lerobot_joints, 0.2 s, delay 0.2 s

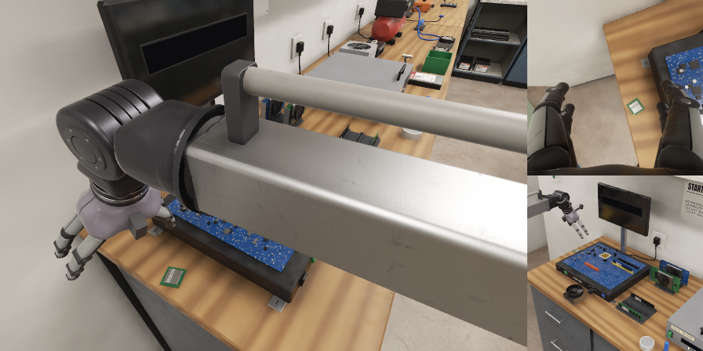R joints -4 205 234 0 -64 110, 1074 75 128, 44 3 -90, -23 -96 -14, 126, tips 19 -74 147, 18 74 147, -18 74 147, -18 -74 147. Torso joints 869. Camera 745 184 476, 40 -65 -65, -85 -52 -1
{"j1.pos": -4.3, "j2.pos": 204.9, "j3.pos": 234.3, "j4.pos": -0.4, "j5.pos": -64.1, "j6.pos": 109.5, "grip.pos": 100, "thumb_x.pos": 18.5, "thumb_y.pos": -74.2, "thumb_z.pos": 146.5, "index_x.pos": 18.4, "index_y.pos": 73.7, "index_z.pos": 146.6, "middle_x.pos": -18.4, "middle_y.pos": 73.6, "middle_z.pos": 146.9, "ring_x.pos": -18.4, "ring_y.pos": -74.0, "ring_z.pos": 147.0, "t1.pos": 868.9}

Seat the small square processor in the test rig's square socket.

{"j1.pos": -5.8, "j2.pos": 239.0, "j3.pos": 268.0, "j4.pos": -0.4, "j5.pos": -79.4, "j6.pos": 118.1, "grip.pos": 100, "thumb_x.pos": 18.5, "thumb_y.pos": -74.2, "thumb_z.pos": 146.6, "index_x.pos": 18.4, "index_y.pos": 74.5, "index_z.pos": 146.5, "middle_x.pos": -18.4, "middle_y.pos": 73.1, "middle_z.pos": 146.9, "ring_x.pos": -18.4, "ring_y.pos": -74.2, "ring_z.pos": 146.9, "t1.pos": 868.9}
